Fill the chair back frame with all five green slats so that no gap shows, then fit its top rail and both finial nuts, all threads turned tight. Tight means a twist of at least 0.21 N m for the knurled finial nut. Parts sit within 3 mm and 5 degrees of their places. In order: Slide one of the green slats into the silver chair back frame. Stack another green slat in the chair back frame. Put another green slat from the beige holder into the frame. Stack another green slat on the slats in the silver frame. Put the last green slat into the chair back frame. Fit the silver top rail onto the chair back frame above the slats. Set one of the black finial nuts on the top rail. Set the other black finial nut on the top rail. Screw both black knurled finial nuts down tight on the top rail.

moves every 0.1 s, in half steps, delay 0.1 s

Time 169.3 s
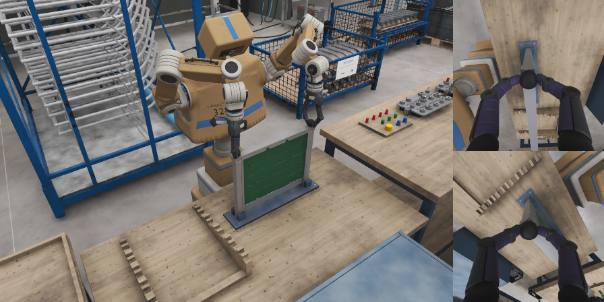C535 R500674498499600500536500593022t500481645i500520646e448599519 L578674546501600500531500405022t500520645i500481646e579596604

R502498504501614498500e507502500 L496494502499612502500
R502496504498610499500e507502500 L493496503500608500500e496502495
R502496504498612499500e509504501 L495494504500610500500e498504492
R502498504501610498500e507502500 L495494504502610501500e497504493
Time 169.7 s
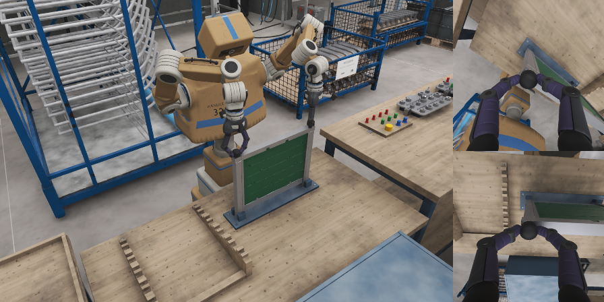C535 R500674498500600500594501534022t500481645i500520646e447599519 L578674545500600500451500413022t500520645i500481646e579597603

R501496503501608498500e506502501 L495494504500608500500e499502495
R501496503500598500500 L495494504500598500500
R502498501498586499500e509502501 L495494504499584502500e498502496
R502496501498570499500 L495494504500570500500
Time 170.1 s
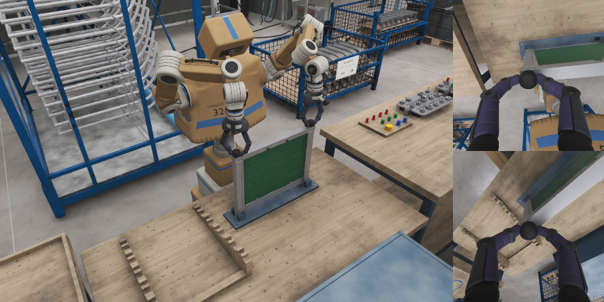C535 R500674498500600500593500463022t500481645i500519646e448599519 L577674545500600500406500467022t500519645i500480646e579596604

R501496503498558499500e507502500 L496496507502558501500
R501498503501548498500 L497496510502546501500i500539478
R501496503500540500500 L497496510500538500500
R501496503498532499500 L497496505500530500500t500474488i500538479
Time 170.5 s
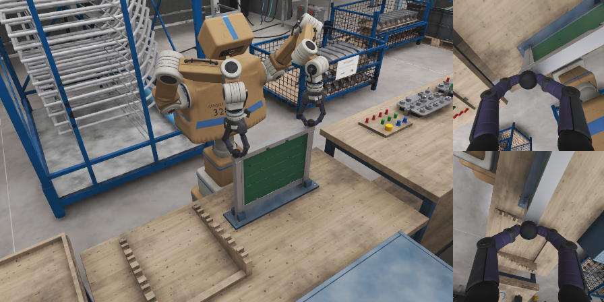C535 R500674498500600500574501433022t500481646i500520646e448599519 L577674545500600500400500502022t500519645i500480646e578595604

R501498503498526499500e504500500 L497496505500524500500
R500498500500522500500 L498496503499520502500
R497496498500518500500e506498506 L498496503499518502500
L498496503500512500500
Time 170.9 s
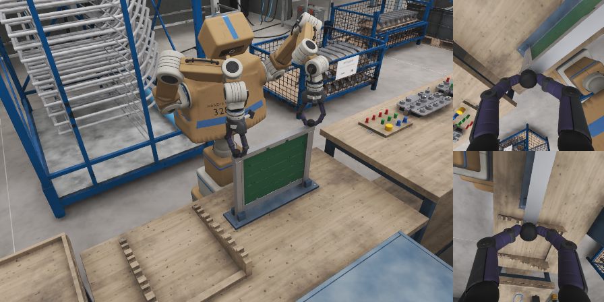C535 R501674498500600500563500422021t500481646i500519646e448599519 L577674546500600499401500517023t500519645i500480646e578595605

R496498500498506499500
hold
hold
R494496499500500500500t500521490i500470486 Lt500480492i500529487
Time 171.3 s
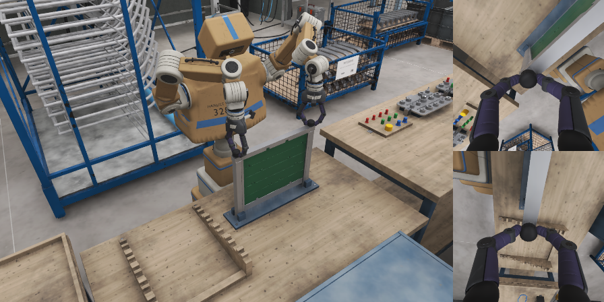C535 R501674498500600500561500421021t500481645i500519646e448599519 L577674546500600500402500518023t500519646i500480646e577595605

Rt500508498i500489497 Lt500493498i500511497
Rt500499500i500501500 Lt500501500i500499500
R494492499t500497500i500503500 L496492502t500503500i500497500
R496464500t500495500i500504500 L496462502t500505500i500496500
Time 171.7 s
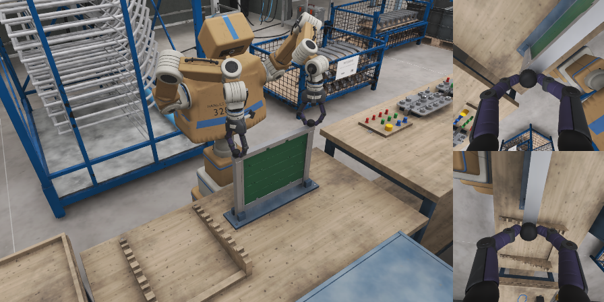C535 R500674498500600500561500421027t500478646i500522646e447599519 L577674546500600500402500518028t500522646i500477647e577595605

R492434505t500487500i500512500 L495432509t500513499i500488499
R475432527t500487500i500511500 L487432537t500510500
R453448551t500493500i500507500e452462537 L476450567i500493500e503476550
R437466567e427466529 L468466588i500498500e526484562
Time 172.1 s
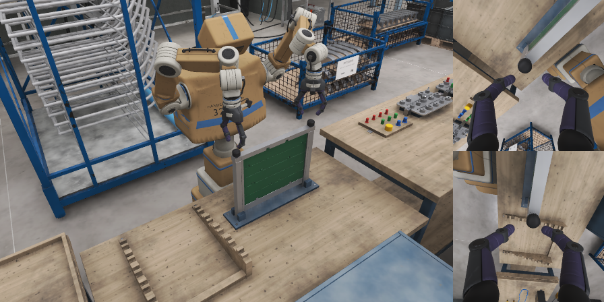C535 R495661503501600500561499421050t500466646i500533646e442592527 L575661552500600499402500519049t500533646i500467646e574589613

R433480569t500501500e424480515 L469480591
R458490543 L482492557
R485498514 L493498519
hold
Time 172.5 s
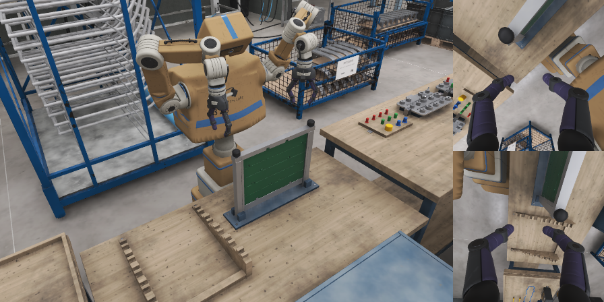C535 R486659512501600499561499421049t500466646i500533646e431589528 L570659565500600499402501519050t500533646i500467647e579588623

R500500500
hold
L499496506
hold
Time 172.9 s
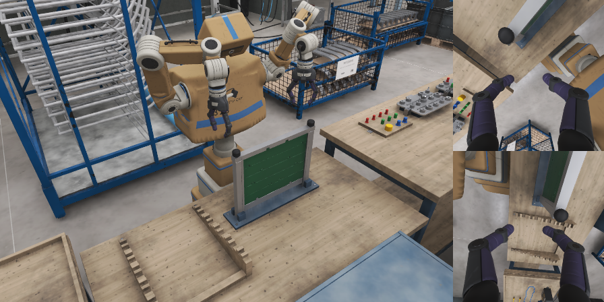C535 R486659512500600500561500421049t500466646i500533646e431589529 L570659565500600500402500519050t500533646i500467647e579587623

L499498502
hold
hold
hold
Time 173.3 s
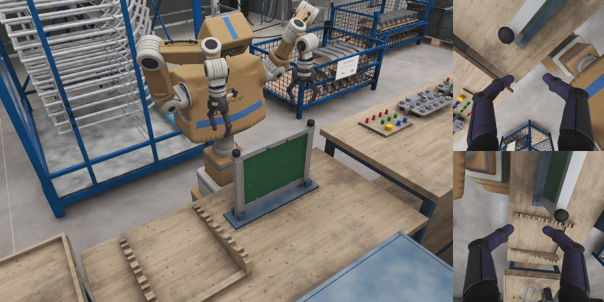C535 R486659512500600500561500421049t500466646i500533646e431589529 L570659565500600500402500519050t500533646i500467647e579588623

hold
hold
hold
hold
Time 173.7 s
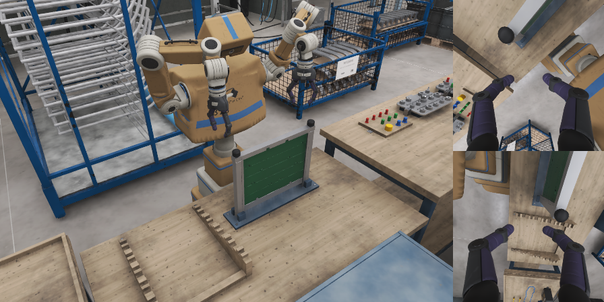C535 R486659512500600500561500421049t500466646i500533646e431589529 L570659565500600500402500519050t500533646i500467647e579588623

hold
hold
hold
hold
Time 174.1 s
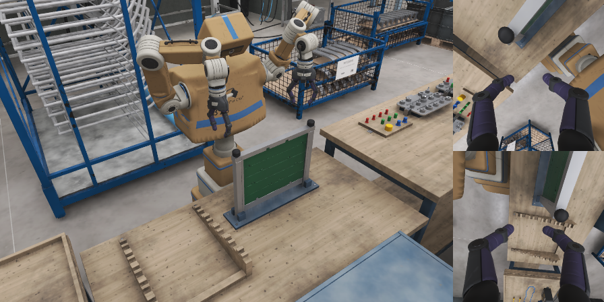C535 R486659512500600500561500421049t500466646i500533646e431589529 L570659565500600500402500519050t500533646i500467647e579588623

done
